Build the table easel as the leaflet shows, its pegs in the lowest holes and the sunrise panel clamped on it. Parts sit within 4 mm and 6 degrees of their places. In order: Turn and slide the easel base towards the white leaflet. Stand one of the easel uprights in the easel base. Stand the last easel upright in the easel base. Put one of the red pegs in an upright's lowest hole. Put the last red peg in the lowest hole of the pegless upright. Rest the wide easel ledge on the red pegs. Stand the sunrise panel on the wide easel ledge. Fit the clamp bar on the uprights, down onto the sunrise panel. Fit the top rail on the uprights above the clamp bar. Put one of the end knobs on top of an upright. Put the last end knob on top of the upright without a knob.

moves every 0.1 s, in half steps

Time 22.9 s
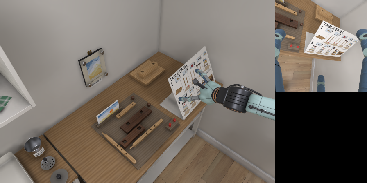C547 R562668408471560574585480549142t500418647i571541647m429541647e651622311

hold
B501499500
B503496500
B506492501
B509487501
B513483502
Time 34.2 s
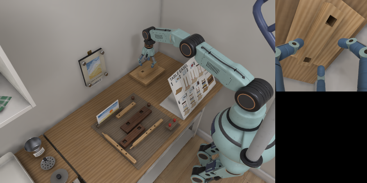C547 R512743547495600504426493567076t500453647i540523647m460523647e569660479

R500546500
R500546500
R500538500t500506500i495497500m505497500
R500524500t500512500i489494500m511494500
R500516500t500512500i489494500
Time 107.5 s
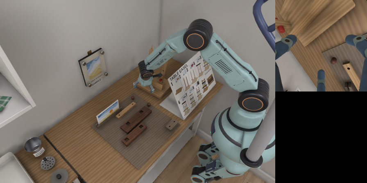C547 R506740487496591540463536414105t500439647i553530646m448530647e561618438

R464500478478538549500
R466502472477542543500
R466506466478548539500
R466508459478550533500
R465510455474552531500
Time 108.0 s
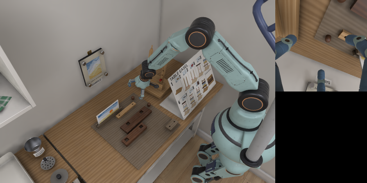C547 R497741479477593529426502433105t500439647i553530646m448530647e562616438

R466510453473552530500
R466510453471552528500
R466510453471554525500
R470510452472556518500
R475510448473556511500
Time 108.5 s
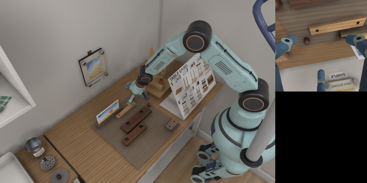C547 R487744465467592519406469488105t500439647i553530646m448530647e559618434

R481512448473558501500
R491512445474558491500
R498512446473558485500
R504512449476556482500
R507512451478552479500
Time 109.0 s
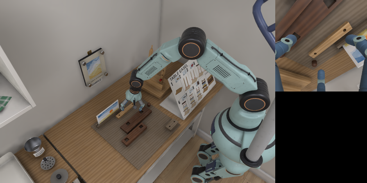C547 R486747450485598510413483545105t500439647i553530646m448530647e554622429

R506510455479548478500
R504510464483538480500
R504506477489526488500
R503502490495514493500
R501502496497506497500
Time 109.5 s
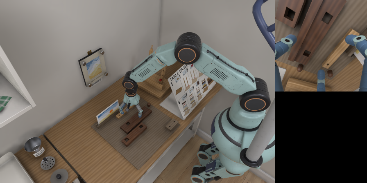C547 R488749443500600501427499568105t500439647i553530646m448530647e550627428

R500502497498502499500
hold
hold
R506524499
R510548498499498502500
